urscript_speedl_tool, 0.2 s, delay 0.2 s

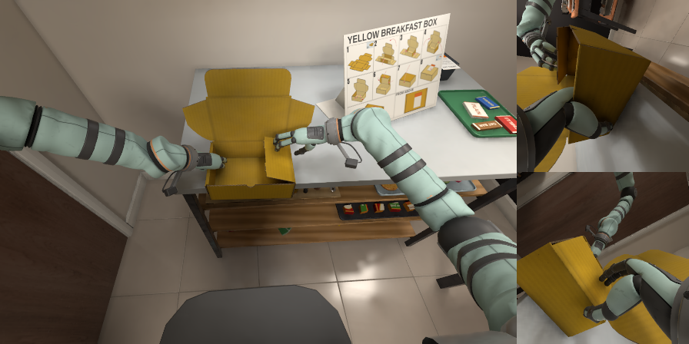R 82 453 400, -43 87 25, -90 -43 -6, 50, tips 12 8 104, 18 70 105, 3 71 105. L -130 524 399, -9 85 52, -99 -1 -15, 5, tips 10 -32 104, 17 -49 103, 4 -50 105. Base. Camera 1403, 0 81 58, 100 0 0

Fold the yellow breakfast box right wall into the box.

speedl(in_tool([0.012, -0.018, 0.062, 0.66, -0.24, -0.06]), a=5) # right
rq_move(96) # right
set_thumb([0.000, 0.000, 0.000]) # right
set_index([0.000, 0.000, 0.000]) # right
set_middle([0.000, 0.000, 0.000]) # right
speedl(in_tool([0.000, 0.000, 0.000, 0.00, 0.00, 0.00]), a=5) # left
rq_move(255) # left
set_thumb([0.000, 0.000, 0.000]) # left
set_index([0.000, 0.000, 0.000]) # left
set_middle([0.000, 0.000, 0.000]) # left
set_base([0.000, 0.000, 0.00])
